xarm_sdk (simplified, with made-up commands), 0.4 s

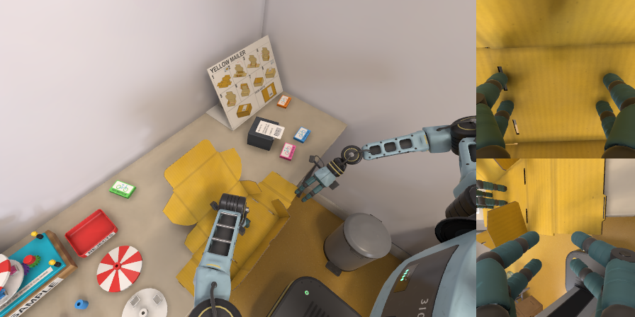R 403 -237 822, 27 68 -68, 1 -71 -70, 34, tips 19 -25 132, 19 25 131, -19 25 131, -19 -25 131. L 506 48 795, 0 -1 -100, -2 -100 1, 105, tips 19 60 131, 19 -61 131, -19 -60 131, -19 59 132. Base. Camera 331 249 1595, 38 -46 -80, -75 -66 3
right.set_servo_cartesian([402.8, -236.5, 821.9, -134.3, -11.7, -10.8])
right.set_gripper_position(261)
right.move_thumb(18.9, -25.4, 131.6)
right.move_index(18.6, 25.1, 130.9)
right.move_middle(-18.6, 25.3, 131.3)
right.move_ring(-18.6, -25.2, 131.3)
left.set_servo_cartesian([506.4, 47.5, 795.1, 179.5, -0.1, -1.2])
left.set_gripper_position(801)
left.move_thumb(18.7, 60.4, 131.2)
left.move_index(18.6, -61.0, 130.7)
left.move_middle(-18.6, -59.9, 131.1)
left.move_ring(-18.6, 58.7, 131.6)
base.move(0.0, 0.0, 0.0)

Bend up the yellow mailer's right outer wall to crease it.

right.set_servo_cartesian([406.0, -271.5, 790.8, -122.3, -9.6, -13.9])
right.set_gripper_position(258)
right.move_index(18.6, 25.0, 131.7)
right.move_middle(-18.6, 26.0, 131.1)
right.move_ring(-18.6, -25.3, 131.3)
left.set_servo_cartesian([503.3, 48.2, 784.4, 179.8, 0.1, -1.4])
left.set_gripper_position(786)
left.move_thumb(18.7, 60.4, 131.3)
left.move_index(18.6, -58.3, 131.7)
left.move_middle(-18.6, -59.9, 132.1)
left.move_ring(-18.6, 58.3, 132.1)
